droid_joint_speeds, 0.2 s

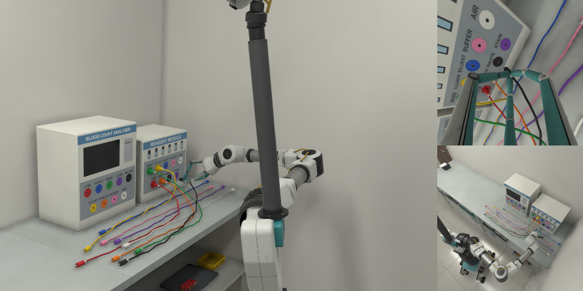R joints 76 121 -76 92 -68 28 -9, 466 -779 987, 76 -30 -57, -51 27 -82, 4, tips 0 -7 198, 8 4 199, -8 4 199. Torso joints 222. Base. Camera -2 1280 1660, 15 -96 -23, -98 -17 6

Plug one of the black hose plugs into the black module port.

[-0.07, -0.12, 0.06, -0.11, -0.01, -0.01, 0.02, 1.00, 0.000, 0.000, 0.000, 0.000, 0.000, 0.000, 0.000, 0.000, 0.000, 0.000, 0.000, 0.000, 0.00]
